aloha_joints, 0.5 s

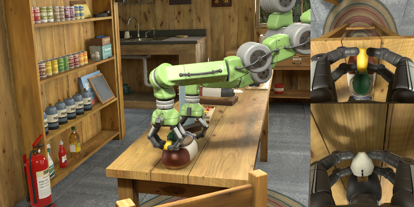R joints -10 -6 35 69 146 115 4, 491 -110 830, 5 8 -100, -85 53 0, 23, tips 19 -21 131, 18 18 131, -18 30 131, -18 -29 131. L joints -3 39 22 27 149 108 -62, 648 150 891, -3 -5 -100, 86 -51 0, 11, tips 18 14 129, 18 -13 128, -18 -15 130, -18 15 130. Torso joints 788. Base. Camera 918 1476 1375, -17 -96 -23, -98 18 -4
[-0.059, 0.677, 0.378, 0.476, 2.594, 1.886, -1.087, 0.09, 0.018, 0.014, 0.129, 0.018, -0.013, 0.128, -0.018, -0.015, 0.130, -0.018, 0.015, 0.130, -0.170, -0.113, 0.619, 1.196, 2.544, 2.007, 0.065, 0.18, 0.019, -0.021, 0.131, 0.018, 0.018, 0.131, -0.018, 0.030, 0.131, -0.018, -0.029, 0.131, 0.788, 0.000, 0.000, 0.000]

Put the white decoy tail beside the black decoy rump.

[-0.090, 0.609, 0.440, 0.521, 2.533, 1.911, -1.066, 0.00, 0.018, 0.004, 0.122, 0.018, 0.006, 0.117, -0.018, 0.007, 0.115, -0.018, -0.008, 0.115, -0.184, -0.091, 0.607, 1.180, 2.548, 1.999, 0.083, 0.08, 0.019, -0.020, 0.130, 0.018, 0.015, 0.129, -0.018, 0.026, 0.130, -0.018, -0.025, 0.130, 0.788, 0.000, 0.000, 0.000]
